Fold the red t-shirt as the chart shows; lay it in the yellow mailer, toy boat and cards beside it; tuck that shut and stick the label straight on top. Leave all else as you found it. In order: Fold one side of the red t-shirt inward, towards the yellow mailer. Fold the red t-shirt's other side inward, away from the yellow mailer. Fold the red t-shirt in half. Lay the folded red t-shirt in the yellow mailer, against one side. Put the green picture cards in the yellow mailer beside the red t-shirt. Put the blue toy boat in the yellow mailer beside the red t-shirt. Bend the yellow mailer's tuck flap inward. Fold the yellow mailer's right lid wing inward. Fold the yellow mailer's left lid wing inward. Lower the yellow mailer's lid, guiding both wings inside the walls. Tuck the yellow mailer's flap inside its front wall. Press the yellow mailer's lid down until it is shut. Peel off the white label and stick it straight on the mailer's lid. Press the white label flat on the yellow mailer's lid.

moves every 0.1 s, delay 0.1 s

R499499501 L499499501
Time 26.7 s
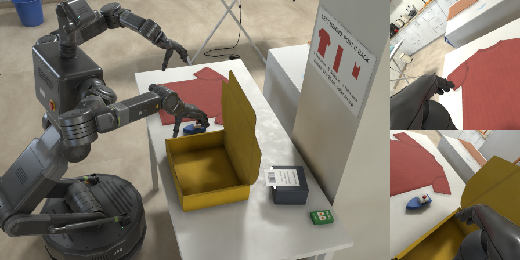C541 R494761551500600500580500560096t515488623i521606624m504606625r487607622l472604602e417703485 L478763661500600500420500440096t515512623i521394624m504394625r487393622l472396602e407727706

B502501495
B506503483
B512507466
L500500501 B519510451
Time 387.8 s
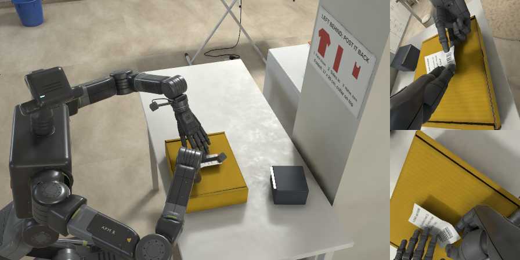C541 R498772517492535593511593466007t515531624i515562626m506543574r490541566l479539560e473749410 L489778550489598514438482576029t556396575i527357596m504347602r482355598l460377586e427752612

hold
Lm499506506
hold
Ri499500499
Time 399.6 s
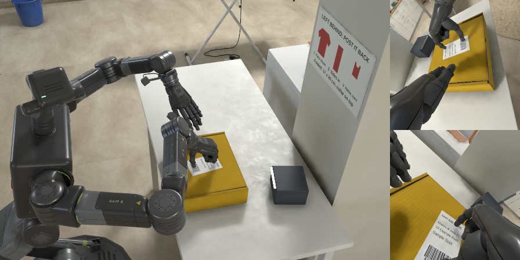C541 R508775521502600501594497535043t515507624i515586626m506543574r490541566l479539560e481733432 L482767573490599510431486571030t556396575i527356597m504346602r482355598l460377586e412747624

R499504499
hold
hold
L499499499
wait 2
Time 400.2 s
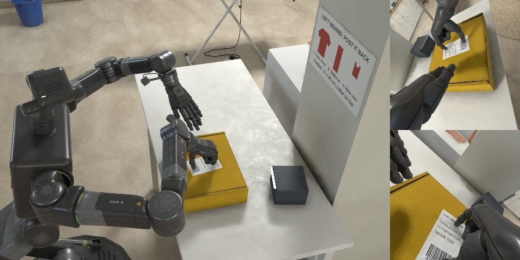C541 R508776521503600502594496535043t515507624i515586626m506543574r490541566l479539560e481733432 L482767573490599510431486571030t556396575i527356597m504346602r482355598l460377586e412747624

R499500499500500500500
R500500499500500501500
Rt501500500
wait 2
R499500499500500499500
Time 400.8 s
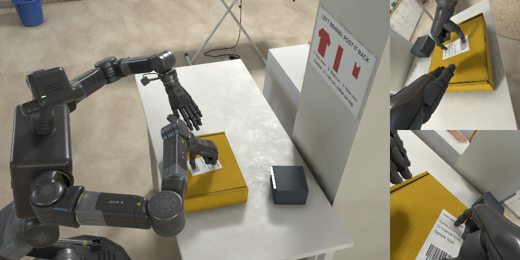C541 R508776521502600502594497535043t516507624i515586626m506543574r490541566l479539560e481733432 L481767573490599510431486571030t556396575i527356597m504346602r482355598l460377586e412747624

Rt499500500
hold
hold
R499501499
R499501499500500500500
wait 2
R499501499500501500500
R499501499500502500500
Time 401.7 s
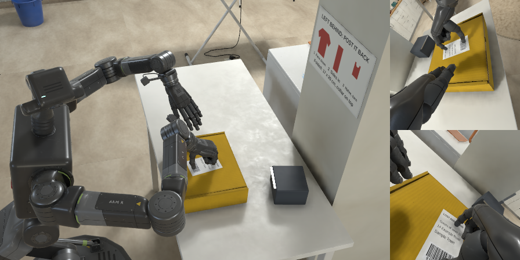C541 R508776521502600502594497534043t515507624i515586626m506543574r490541566l479539560e481733432 L481766573490599510431486571030t556396575i527356597m504346602r482355598l460377586e412747624

R498501499500503500500
R498501499499503500500
R498501499499504500500i499500499
R498501499500504500500
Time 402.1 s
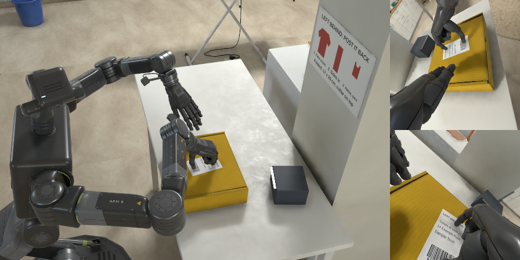C541 R508776522502600501595497531043t514507624i515587626m506543574r490541566l479539560e481733433 L482767573490599510431486571030t556396575i527356597m504346602r482355598l460377586e412747624

R498501499500504500500
R498501499500503500500t502499500
R498501500500503500500
R498501500500503500500t503499500i500500501
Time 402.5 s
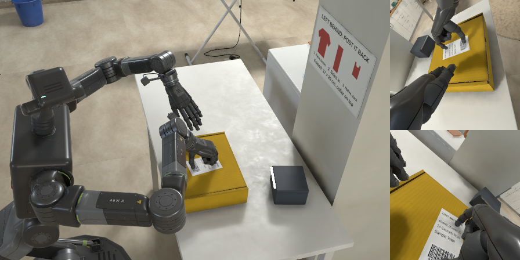C541 R508776521502600501596498526042t513508624i515587625m506543574r490541566l479539560e481733434 L482767573490599510431486571030t556396575i527356597m504346602r482355598l460377586e412747624

R498501500500503500500t503499500
R498501499500503500500i501499501
R498501499t500499500
Rt499500500
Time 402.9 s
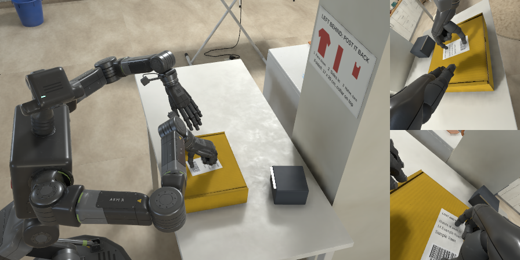C541 R507776522502600501597497523044t516507624i515587625m506543574r490541566l479539560e481733435 L481766573490599510431486571030t556396575i527356597m504346602r482355598l460377586e412747624

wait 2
Ri501498500
Rt499500500
Rt499504500i500497500
Rt500509500i501492500m500500497r500500498l500501498
Rt500510500i501491500r500500497l501500497
R499499499t500506500i501493500m500500497 L499499495
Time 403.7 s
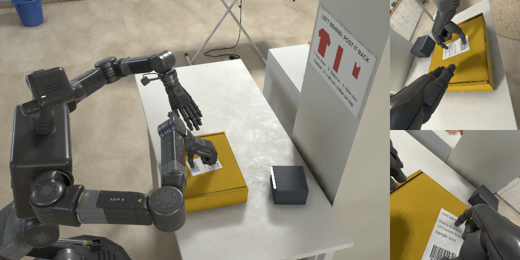C541 R507776522502600501597498522036t515512624i515584625m506544572r490541565l479539558e481733435 L481766573490599510431486571030t556396575i527356597m504346602r482355598l460377586e412747624

R500495498t500501500i500497500m500500497r500500497l500500498 L498500489
R500490497t500497500i500501500m500500497r500500497l500500498 L498500483
R500487496t500495500m500500504r500500502l500500502 L497500481
R500488495500497500500t500493500i500506500r500501503l500499502 L497500481
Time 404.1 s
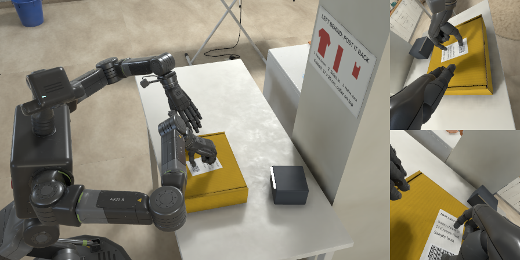C541 R507774521502600501597498522036t515512624i515582625m506543570r490540562l479539556e481732435 L481767568490599510431486571030t556396575i527356597m504346602r482355598l460377586e414747623

R500492494500494501500 L497500485
Rr500500502l500500502
R500498498500497500500 L499499496
R499499499
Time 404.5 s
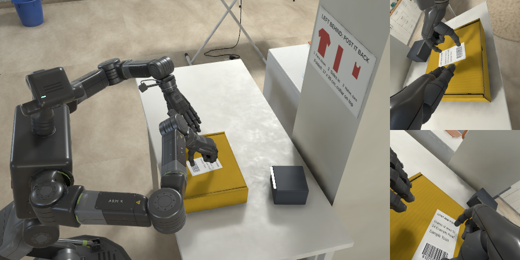C541 R508772520501600501596499528043t515507624i515587625m506544575r490541566l479539559e481731433 L480767564490599510431486571030t556396575i527356597m504346602r482355598l460377586e415747622

hold
hold
Rt508505501i500505499m500500502
Rt534523498i502522495m499503521r500497508l500500502
Rt553547484i507543484m497538548r497515541l499502520
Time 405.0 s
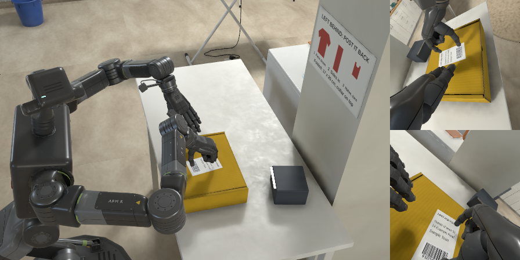C541 R507772520501600501596499529043t520509625i515589625m506543576r490540566l479539560e481731432 L480767564490599510431486571030t556396575i527356597m504346602r482355598l460377586e415747622

Rt547567466i508543480m497592537r493562553l491530543
Rt513574453i509530482m499601509r493598528l480572531
Rt490556462i505514489r495591492l483578508
Rt483530479i503507493l487553487
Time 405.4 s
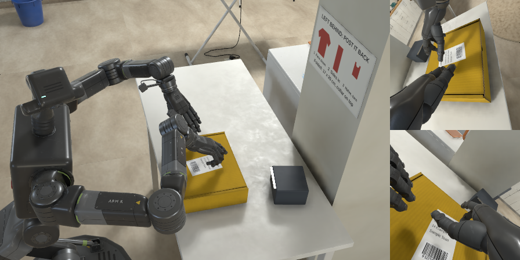C541 R507772520501600501596499528037t572584587i525636605m503636617r483614619l466585605e481731432 L480767564490599510431486571030t556396575i527356597m504346602r482355598l460377586e415747622

Rt489511493i501504495m501509491r499517486l498519487
Rt493503500i501504496m500506493r500505495l500507493
R499499498500498500500i501503496l500504495 L499500496
R499500495499494501500r500501498 L499501493
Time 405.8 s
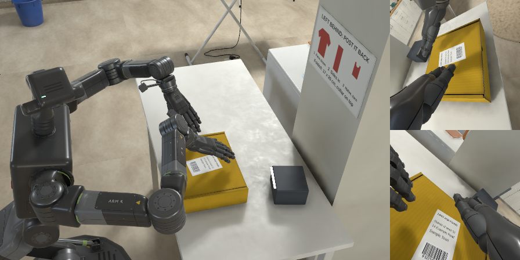C541 R507772520501600501596499529029t557604574i527643598m504652603r482645598l460621587e481731432 L480767564490599510431486571030t556396575i527356597m504346602r482355598l460377586e415747622

R499501493499492501500r500499500 L498502490
R499501492499491501500t501500499 L498503490
R499501492500492501500r500501498 L498503490500501500500
R499500492500492501500 L498503491
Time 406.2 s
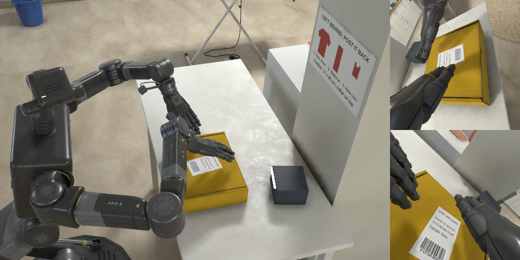C541 R507773517500600500592500539030t555604575i527643596m504653602r483642601l460622585e480733428 L480769561490599510431486571030t556396575i527356597m504346602r482355598l460377586e416748621

R499500492499493501500 L498502491
R499500493499493500500 L499502490
R498501493499493501500 L499502490
R498501492499493501500 L498503490
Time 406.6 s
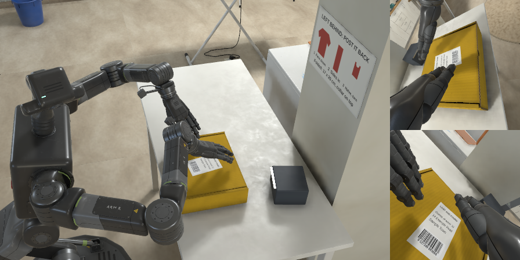C541 R507773514499600498588502548030t556604574i527643596m504653602r483642602l460622585e479733424 L480770557490599510431486571030t556396575i527356597m504346602r482355598l460377586e418749620

R499500492499493501500 L498503491
R499501492500493501500 L498502491500501500500
R499501493500493501500 L499502490
R498501493499493501500 L498502490
